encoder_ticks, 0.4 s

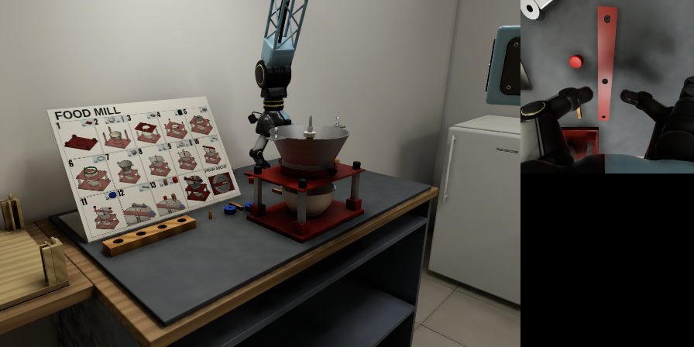R joints 16 62 -11 90 16 28 71, 708 -306 63, -1 -5 -100, -29 -96 5, 43, tips 0 -35 160, 30 125 157, 0 32 160, -30 122 160. Torso joints 686. Base. Camera 175 722 393, 47 -83 -29, -87 -50 0
2232,2756,1918,3078,2230,2369,2858,43,0,-35,160,30,125,157,0,32,160,-30,122,160,686,0,0,2048

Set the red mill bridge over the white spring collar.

2233,2765,1919,3074,2232,2363,2858,43,0,-34,158,30,125,157,0,32,160,-30,125,157,686,0,0,2048
